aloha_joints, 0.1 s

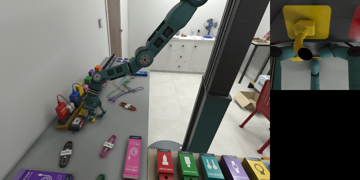R joints -22 30 41 39 -50 110, 512 228 -2, 0 -1 -100, -32 -95 0, 20, tips 0 -18 136, 16 9 136, -16 9 136. Torso joints 836. Base. Camera 107 762 580, 24 -81 -53, -96 -30 1
[-0.378, 0.532, 0.716, 0.682, -0.880, 1.924, 0.13, 0.000, -0.018, 0.136, 0.016, 0.009, 0.136, -0.016, 0.009, 0.136, 0.836, 0.000, 0.000, 0.000]

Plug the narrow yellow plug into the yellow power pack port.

[-0.377, 0.533, 0.711, 0.683, -0.878, 1.921, 0.08, 0.000, -0.014, 0.136, 0.012, 0.007, 0.136, -0.013, 0.008, 0.136, 0.836, 0.000, 0.000, 0.000]
